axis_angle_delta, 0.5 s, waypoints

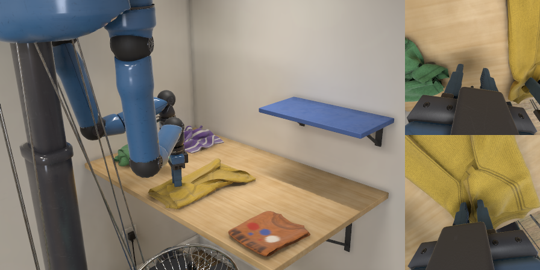R 359 -10 38, 0 0 -100, -42 -91 0, 21. L 460 160 91, -1 0 -100, -34 -94 1, 37. Base. Camera -616 -1298 815, 61 71 -34, 75 -66 -4

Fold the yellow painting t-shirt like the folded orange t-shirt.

right position: 0.5 1.1 0.0; gripper: 4.3
left position: 0.0 0.0 0.0
base: 0.0 0.0 0.0
